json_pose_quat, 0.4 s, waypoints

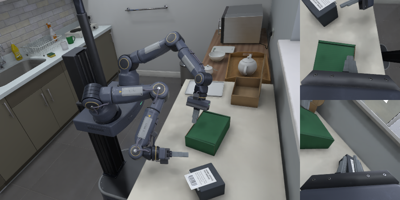R 553 -284 126, 94 31 -15, 32 -60 73, 20. L 545 -59 141, -14 -42 -90, -98 18 7, 0. Base. Camera 764 -940 899, -38 74 -55, 92 37 -14
{"right": {"position": [0.553, -0.284, 0.126], "rotation": [0.164, 0.635, 0.413, 0.632], "gripper": 0.020}, "left": {"position": [0.545, -0.059, 0.141], "rotation": [0.194, 0.630, -0.742, 0.119], "gripper": 0.000}, "base": [0.000, 0.000, 0.000]}

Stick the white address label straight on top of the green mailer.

{"right": {"position": [0.554, -0.352, 0.121], "rotation": [0.240, 0.485, 0.559, 0.628]}, "left": {"position": [0.545, -0.059, 0.140], "rotation": [0.194, 0.630, -0.742, 0.120]}}
